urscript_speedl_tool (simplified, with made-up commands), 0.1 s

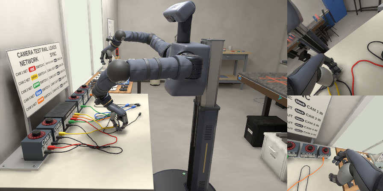R -259 247 1484, -3 100 -6, -86 0 51, 33, tips 15 23 124, 24 71 125, 7 71 125, -10 40 66, -21 39 60. L -125 515 1013, 0 100 -7, -100 0 4, 6, tips 16 -39 122, 23 -61 124, 5 -59 124, -10 -42 57, -22 -41 52. Base. Camera 544, 0 31 95, 100 -1 0

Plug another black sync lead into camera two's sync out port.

right: speedl(in_tool([0.000, 0.000, 0.000, 0.00, 0.00, 0.00]), a=5)
right: rq_move(166)
right: set_thumb([0.000, 0.000, 0.000])
right: set_index([0.000, 0.000, 0.000])
right: set_middle([0.000, 0.000, 0.000])
right: set_ring([0.000, 0.000, 0.000])
right: set_little([0.000, 0.000, 0.000])
left: speedl(in_tool([0.020, 0.019, -0.151, -0.06, 0.00, 0.74]), a=5)
left: rq_move(255)
left: set_thumb([0.000, 0.010, 0.013])
left: set_index([0.000, 0.000, 0.000])
left: set_middle([0.000, 0.000, 0.000])
left: set_ring([0.000, 0.000, 0.000])
left: set_little([0.000, 0.000, 0.000])
set_base([0.000, 0.000, 0.00])
